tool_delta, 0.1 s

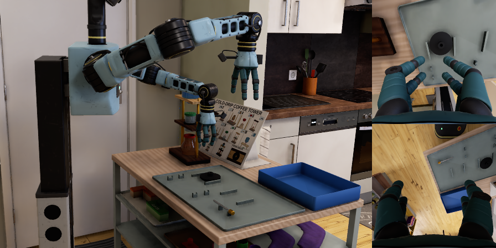R 194 228 1415, 0 100 0, -17 0 99, 112, tips 19 -66 131, 19 66 131, -19 66 131, -19 -66 131. L 99 519 1862, -1 100 1, 33 1 -94, 33, tips 19 25 131, 19 -25 131, -19 -24 131, -19 25 131. Base. Camera 1509, 1 23 97, 100 -3 0

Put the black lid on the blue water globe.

R500500500t500500500i500500500m500500500r500500500 L499515557500501513501t500499500i500500500m500500500r500500500 B500500500
